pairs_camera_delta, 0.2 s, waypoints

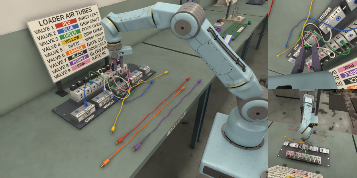R -81 -108 944, 6 86 51, -96 19 -21, 18. Base. Camera 1472, -3 -82 -57

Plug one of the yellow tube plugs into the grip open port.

position x=-3 y=+28 z=-20 rotation rx=-8.0 ry=+5.0 rz=+1.2 | base forward=+0 left=+0 turn_left=+0.0
